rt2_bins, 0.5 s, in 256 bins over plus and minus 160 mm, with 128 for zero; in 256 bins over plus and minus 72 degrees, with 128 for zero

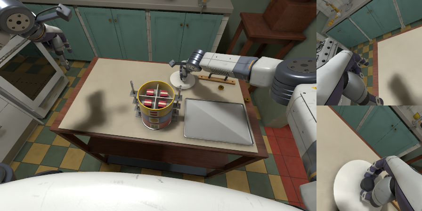R 711 -61 40, 0 0 -100, 98 18 0, 28, tips 16 25 124, 24 68 125, 6 68 125, -10 40 64, -21 39 58. L 500 388 286, 0 0 -100, -92 -40 0, 59, tips 15 4 124, 15 -97 126, 6 -44 74, -10 -40 66, -22 -39 60. Base. Head 7 56. Camera 121 9 601, 56 7 -83, 13 -99 0

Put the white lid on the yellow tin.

0 128 128 146 128 128 128 221 128 128 128 128 127 128 128 127 128 128 128 124 128 128 126 128 128 128 128 128 128 97 128 128 128 128 128 128 128 128 128 128 128 128 128 128 128 128 128 128 128 128
